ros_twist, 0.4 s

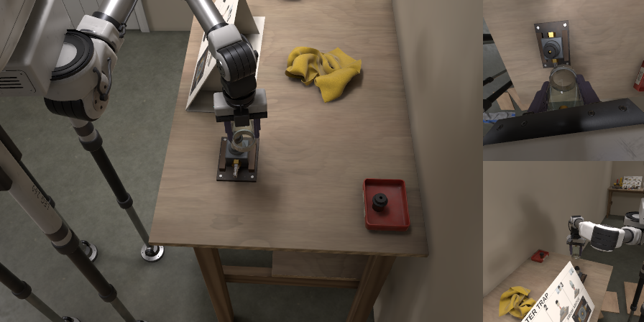R 566 25 979, 0 -1 -100, 100 9 0, 51. Base. Camera 640 -677 1880, -7 57 -82, 100 3 -7

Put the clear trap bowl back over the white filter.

twist: {linear: {x: -0.054, y: 0.106, z: -0.037}, angular: {x: 0.00, y: 0.01, z: 0.60}}
gripper: {position: 0.041}
cmd_vel: {linear: {x: 0.000, y: 0.000}, angular: {z: 0.000}}
